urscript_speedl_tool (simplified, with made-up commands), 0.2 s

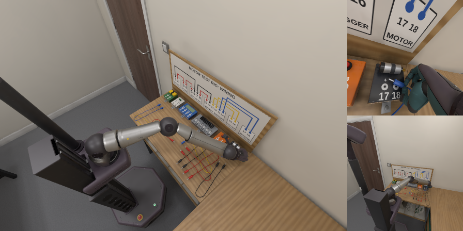R 341 1010 403, -2 99 10, 98 0 19, 0, tips 17 36 106, 19 53 108, 6 44 66, -10 42 58, -21 41 53. Base. Camera 1862, -6 80 60, 100 7 0

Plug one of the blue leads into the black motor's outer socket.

speedl(in_tool([-0.006, -0.014, 0.000, -0.01, 0.05, 0.08]), a=5)
rq_move(255)
set_thumb([0.000, 0.000, 0.000])
set_index([0.000, 0.000, 0.000])
set_middle([0.000, 0.000, 0.000])
set_ring([0.000, 0.000, 0.000])
set_little([0.000, 0.000, 0.000])
set_base([0.000, 0.000, 0.00])
